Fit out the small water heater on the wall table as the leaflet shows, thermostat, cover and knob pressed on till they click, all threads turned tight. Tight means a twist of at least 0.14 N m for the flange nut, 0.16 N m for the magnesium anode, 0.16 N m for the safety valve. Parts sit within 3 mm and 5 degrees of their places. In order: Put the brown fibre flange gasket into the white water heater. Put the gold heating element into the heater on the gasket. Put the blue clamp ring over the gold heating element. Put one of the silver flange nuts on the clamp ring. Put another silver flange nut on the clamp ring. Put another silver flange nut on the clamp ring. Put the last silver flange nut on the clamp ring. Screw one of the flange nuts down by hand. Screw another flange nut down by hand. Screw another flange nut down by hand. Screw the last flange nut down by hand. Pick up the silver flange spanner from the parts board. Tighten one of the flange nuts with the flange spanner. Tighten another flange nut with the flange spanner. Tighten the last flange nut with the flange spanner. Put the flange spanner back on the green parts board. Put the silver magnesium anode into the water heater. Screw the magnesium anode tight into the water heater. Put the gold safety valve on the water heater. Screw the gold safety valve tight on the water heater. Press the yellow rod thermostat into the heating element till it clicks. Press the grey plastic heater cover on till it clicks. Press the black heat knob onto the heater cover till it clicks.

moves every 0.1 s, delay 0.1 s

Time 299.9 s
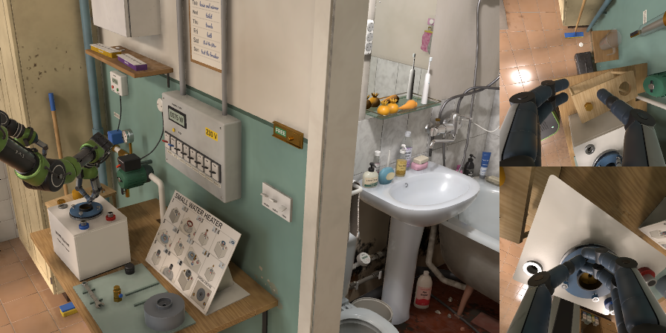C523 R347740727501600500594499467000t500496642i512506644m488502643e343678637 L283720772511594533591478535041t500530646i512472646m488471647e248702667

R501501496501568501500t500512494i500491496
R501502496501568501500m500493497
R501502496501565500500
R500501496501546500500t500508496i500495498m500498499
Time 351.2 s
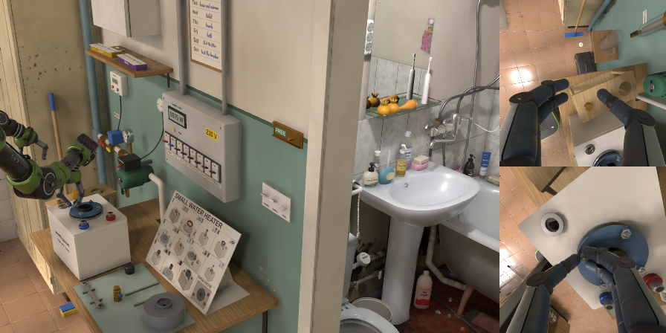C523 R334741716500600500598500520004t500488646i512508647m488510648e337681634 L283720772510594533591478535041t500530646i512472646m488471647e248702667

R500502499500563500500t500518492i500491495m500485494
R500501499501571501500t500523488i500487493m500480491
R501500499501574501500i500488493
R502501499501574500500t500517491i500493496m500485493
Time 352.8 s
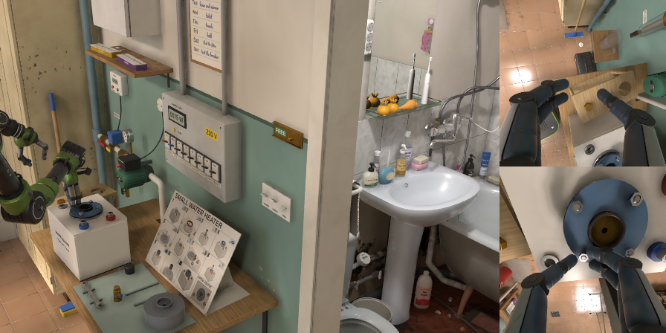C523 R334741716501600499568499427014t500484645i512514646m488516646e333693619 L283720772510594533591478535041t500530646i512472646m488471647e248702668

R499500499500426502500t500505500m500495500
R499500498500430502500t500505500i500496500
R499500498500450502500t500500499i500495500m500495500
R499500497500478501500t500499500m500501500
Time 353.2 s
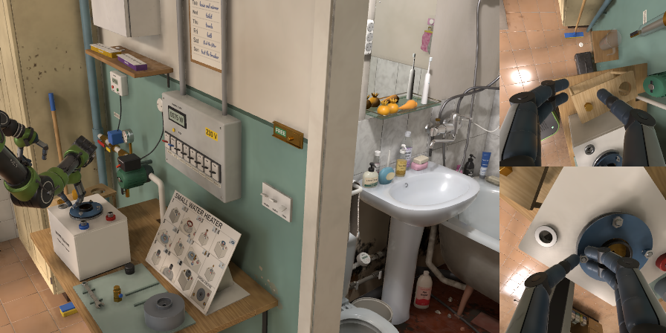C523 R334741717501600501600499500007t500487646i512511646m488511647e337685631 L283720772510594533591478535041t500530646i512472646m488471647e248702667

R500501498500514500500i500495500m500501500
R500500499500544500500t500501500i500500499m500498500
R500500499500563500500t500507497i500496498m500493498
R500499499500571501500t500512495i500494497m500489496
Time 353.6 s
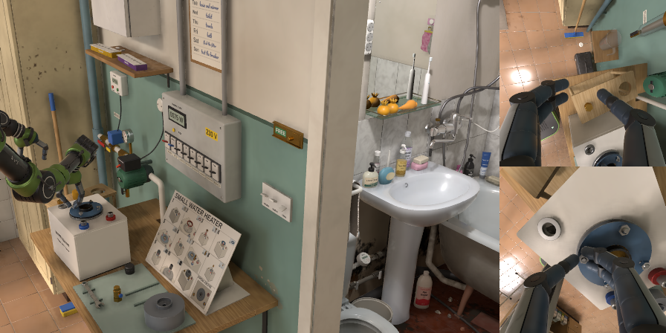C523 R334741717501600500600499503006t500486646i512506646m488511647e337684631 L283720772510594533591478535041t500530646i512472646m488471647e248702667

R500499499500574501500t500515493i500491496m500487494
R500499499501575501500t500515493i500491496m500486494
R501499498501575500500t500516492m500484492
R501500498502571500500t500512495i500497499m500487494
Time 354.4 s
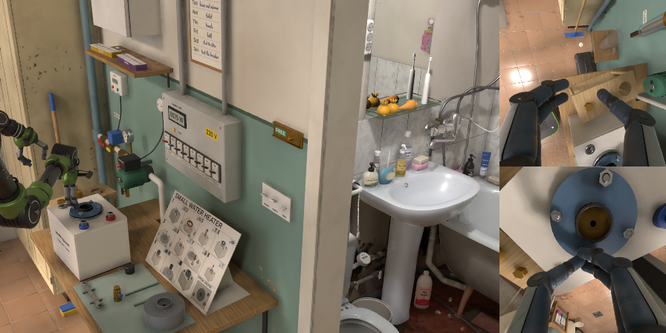C523 R334740717499600500518501402000t500493643i512501644m488505644e330695614 L283720772510594533591478535041t500530646i512472646m488471647e248702668

R500499497499475499500
R500499496499453499500i500505502m500506502
R500499498500437500500i500503501m500502500
R499499499501430501500i500502501
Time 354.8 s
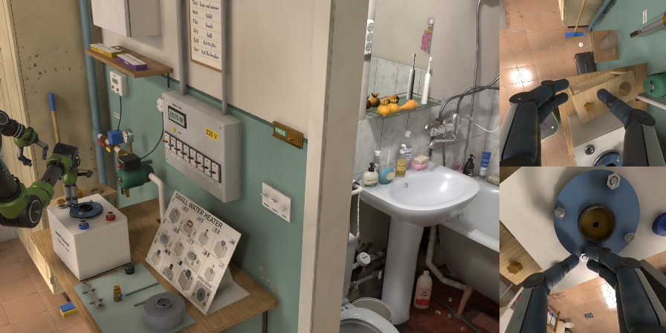C523 R334740717500600499537499407009t500486645i512512646m488513647e331695615 L283720772510594533591478535041t500530646i512472646m488471647e248702668

R499499500501427501500t500499501
R499499499501426501500t500503501i500497501m500495500
R499499499500426501500i500496500
R499500498500430502500t500505500i500495500m500495500
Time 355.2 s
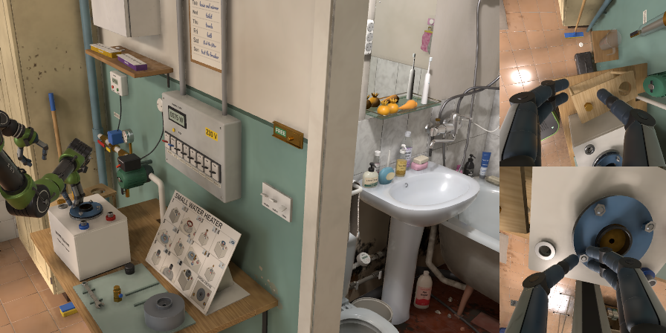C523 R334741716501600500592499460010t500486646i512513647m488513647e335689624 L283720772510594533591478535041t500530646i512472646m488471647e248702667

R499500498500450502500t500500499i500494500m500499500
R499500497499477501500t500500499i500495500
R500500498499514500500t500503499i500500499m500498499
R501500499499544500500t500510496i500495497m500492497
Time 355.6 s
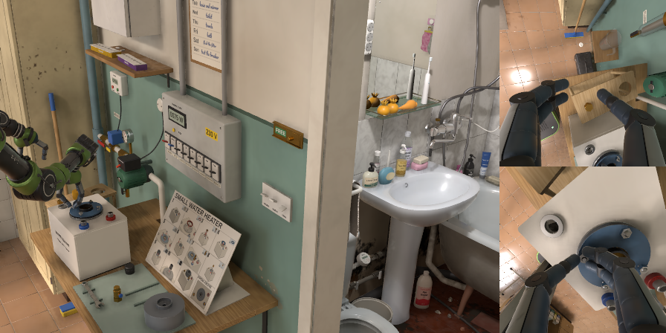C523 R334741716500600501598500520004t500487645i512507647m488510647e337682634 L283720772510594533591478535041t500530646i512472646m488471647e248702667

R501500499500563500500t500517493i500490495m500487495
R501500499501572500500t500517492m500487494
R501500499501575500500t500517492i500492496m500486494
R501502499501575500500t500510496m500490496
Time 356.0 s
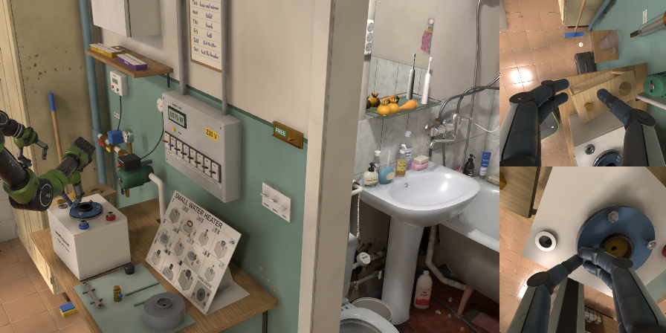C523 R334741717501600499594499466000t500495643i512501644m488507646e336688625 L283720772511594533591478535041t500530646i512472646m488471647e248702667

R501502499501575501500t500510495m500490495
R501502499501572500500t500511495i500494497m500489495
R500502499502553500500t500512494i500493497
Ri500493496m500488494
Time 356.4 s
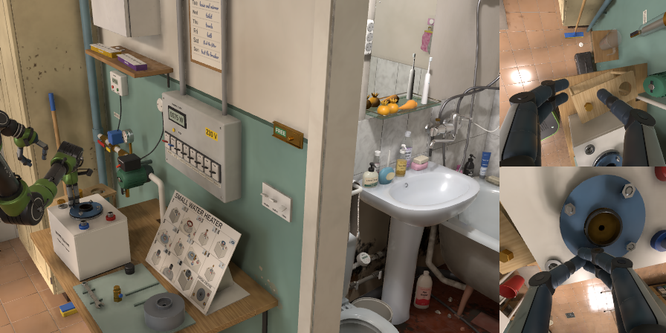C523 R335741717500600499539499408000t500496642i512501644m488506646e332694616 L283720772510594533591478535041t500530646i512472646m488471647e248702668

Rt500513493i500492496m500487494
Ri500491496
Rt500514492m500486493
hold
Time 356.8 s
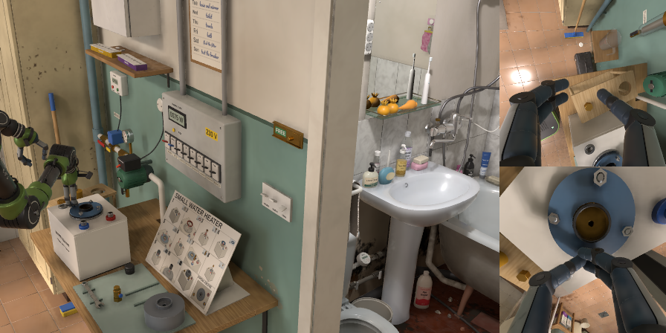C523 R335741717500600500514500401000t500496642i512502644m488507646e330695613 L283720772510594533591478535041t500530646i512472646m488471647e248702668

R499501499t500512494i500493496m500488494
R499500499500498500500t500503498i500501499m500496497
R499499498500497500500t500493502i500509502m500504500
R499498498500495500500t500489503i500512503m500507501
R499498498500484500500i500513504m500508502
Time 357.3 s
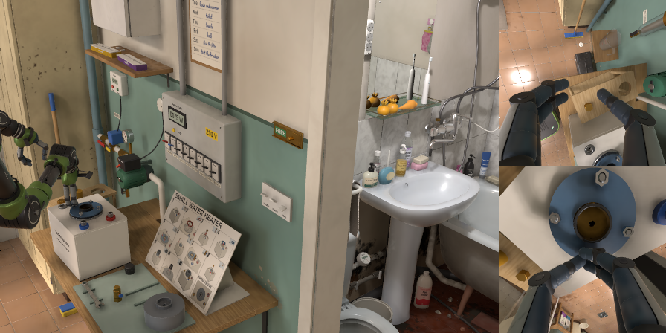C523 R335741717500600500516500401000t500494643i512504644m488508645e330695614 L283720772510594533591478535041t500530646i512472646m488471647e248702668

R499498497500464500500t500493502i500512503m500508502
R500498498500445500500i500507502m500504501
R500498498500433500500i500501500m500501500
R500499499501428501500i500498499m500499499
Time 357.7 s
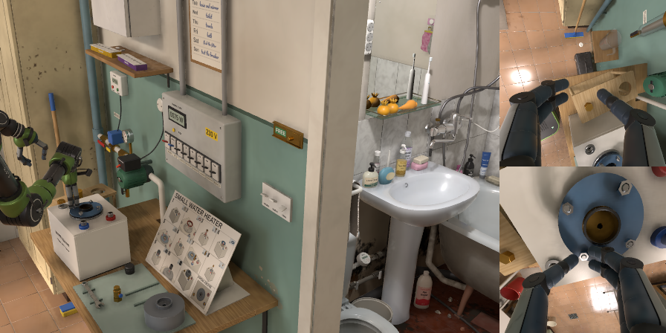C523 R334740716501600499553499415014t500485645i512517647m488516647e332694615 L283720772511594533591478535041t500530646i512472646m488471647e248702667

R500499500501426501500m500499500
R500500499500426501500t500505500i500494500m500495500
R499500499500426501500i500495500
R499500498500439502500t500505500i500495500m500495500
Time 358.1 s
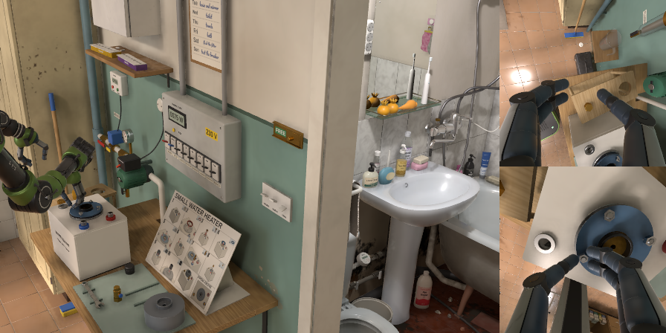C523 R334741717501600500598499480009t500487646i512513647m488513647e336688626 L283720772510594533591478535041t500530646i512472646m488471647e248702668

R498500497t500499500i500495500m500495500
R500501497499496501500t500499500i500495500m500499500
R500501498499530500500i500495500m500500499
R501501499500555500500t500506498i500498499m500495498
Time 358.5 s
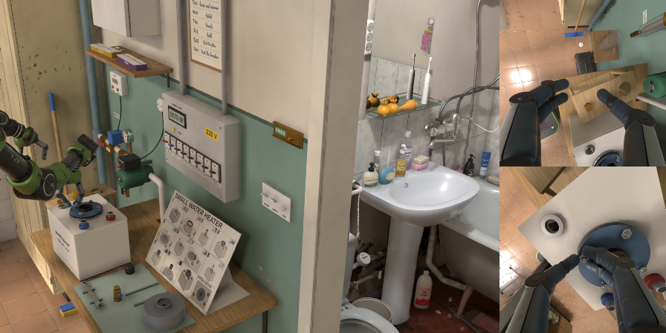C523 R334741716500600500599500516005t500487646i512507647m488511647e337682634 L283720772510594533591478535041t500530646i512472646m488471647e248702667

R500500499500568500500t500515494i500493496m500489496
R500499499501573500500t500522489i500489493m500483492
R500499499501575500500t500522489i500489494m500482492
R501499498501575500500i500494497m500480491
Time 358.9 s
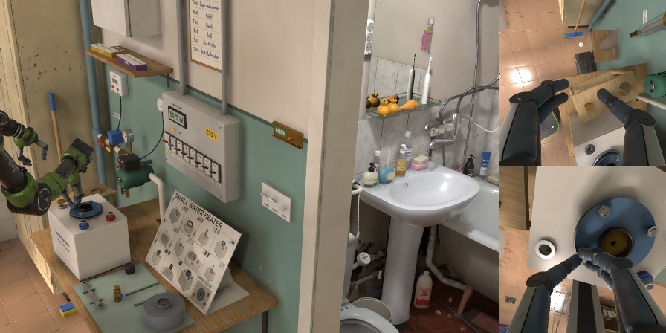C523 R334741717501600499585499447000t500492644i512500643m488510646e335689624 L283720772510594533591478535041t500530646i512472646m488471647e248702667

R502501499501575500500t500512494i500493497m500489496
R502501499502562500500t500510495i500495498m500494497
R501500498t500502499i500502501m500501500
R500499498502516500500t500493502i500510503m500509502
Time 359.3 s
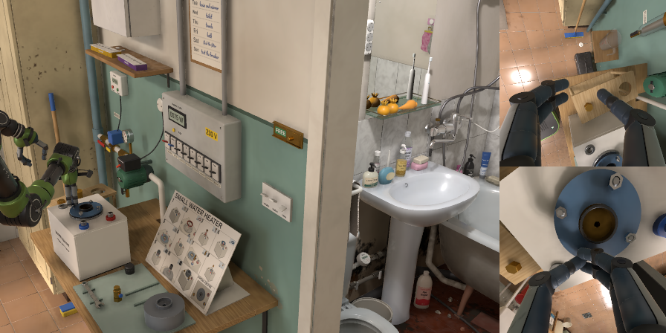C523 R334741717500600499525499403000t500496642i512501643m488502644e331694615 L283720772510594533591478535041t500530646i512472646m488471647e248702668

R500498498501503500500t500489503i500513504m500512503
R500498498500486500500i500513504
R500499497500464500500i500513504m500507502
R499499497500445500500i500511503
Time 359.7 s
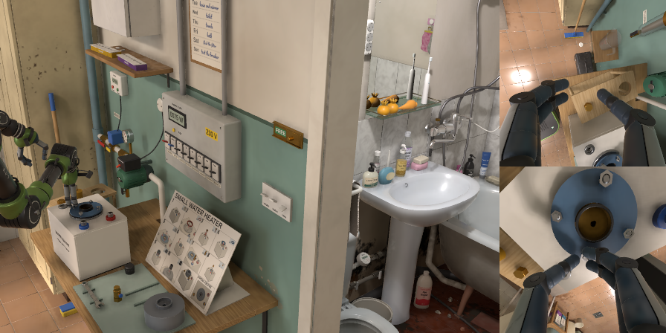C523 R334740717500600500524500403008t500486645i512510646m488512646e330695614 L283720772510594533591478535041t500530646i512472646m488471647e248702668

R499498498500433500500i500503500m500501500
R499498499501428500500i500499500
R500499500501426501500
R500500500501426501500t500504500i500495500m500495500
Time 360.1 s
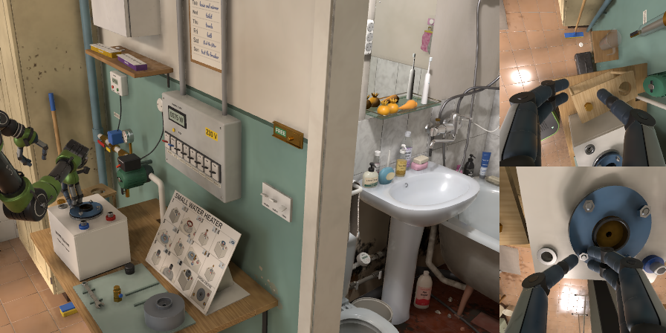C523 R334740716501600500582499443013t500485645i512515647m488514647e334692620 L283720772510594533591478535041t500530646i512472646m488471647e248702667

R500500499500426501500i500494500
R499500498500439502500t500504500i500494499m500495500
Rt500499500i500494500m500499500
R499500498499496501500t500499500i500494500
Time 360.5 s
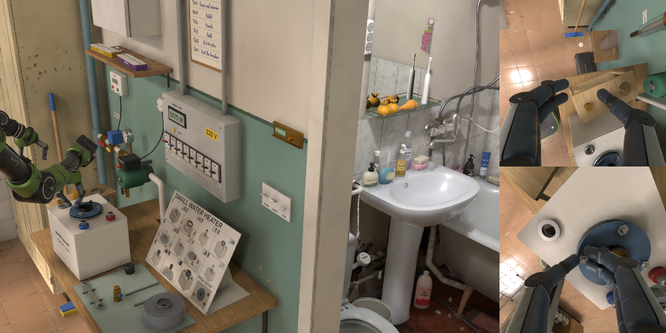C523 R334741717500600501599500515005t500487646i512509647m488510647e337684632 L283720772510594533591478535041t500530646i512472646m488471647e248702667

R500500499499530500500t500501500i500499500m500498499
R500500499500555500500t500509497i500495497m500492497
R500500499500568500500t500517492i500491494m500486494
R500500498501573500500t500521489i500487493m500482492
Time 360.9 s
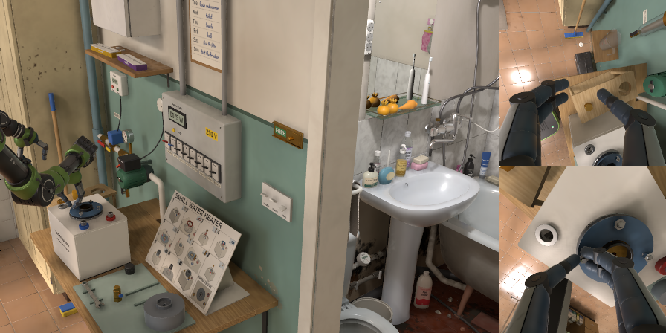C523 R334741717500600500599500485002t500489645i512505645m488510647e337685630 L283720772510594533591478535041t500530646i512472646m488471647e248702667

R500500499501575500500i500491495m500482491
R501501499501575500500t500510495i500495497m500488494
R501501499501575500500t500510495i500494497m500488494
R500500499502562500500t500509496i500496498m500490495
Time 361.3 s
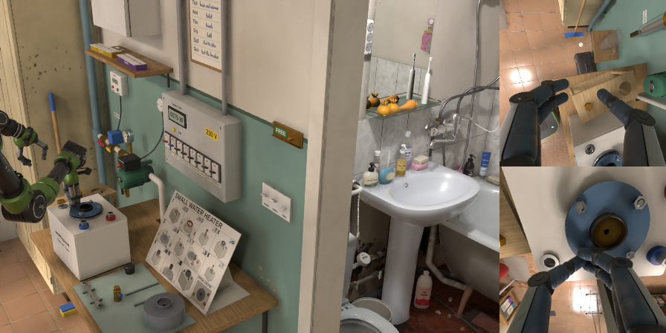C523 R334741717500600499556499417000t500495642i512501643m488506645e333693618 L283720772510594533591478535041t500530646i512472646m488471647e248702668

R500499499t500501500i500502501m500497498
R499498499502516500500t500493503i500510503m500505501
R499497499501503500500t500489503i500512503m500507501
R499497498500498500500t500490503i500513503m500508501
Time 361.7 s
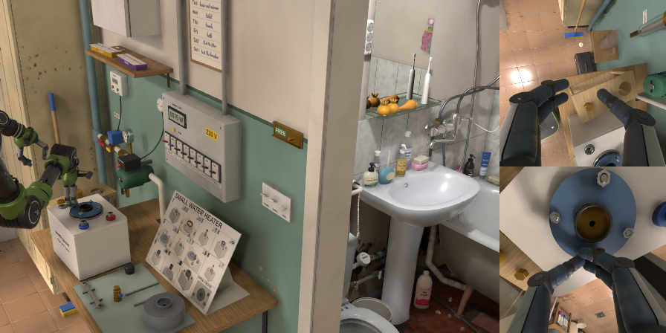C523 R335741717500600500517500402000t500493643i512505644m488508645e330695614 L283720772510594533591478535041t500530646i512472646m488471647e248702668

R499498498i500511503m500507501
Ri500504501m500503500
hold
Ri500498499m500499500
hold
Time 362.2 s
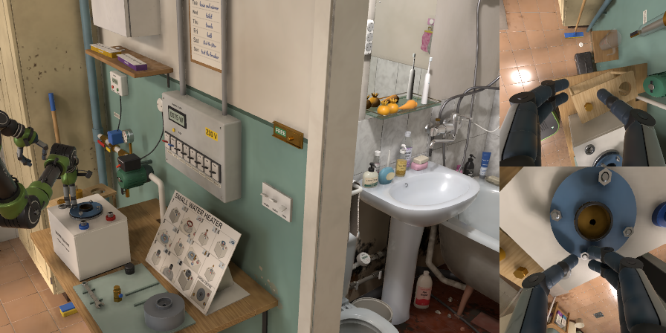C523 R334740717500600500519500402013t500485645i512515647m488515646e330695614 L283720772510594533591478535041t500530646i512472646m488471647e248702667

R501499499500497500500i500499500
R501500498500478500500
R501501497500456500500
R500501497500438500500
R500500498501430500500
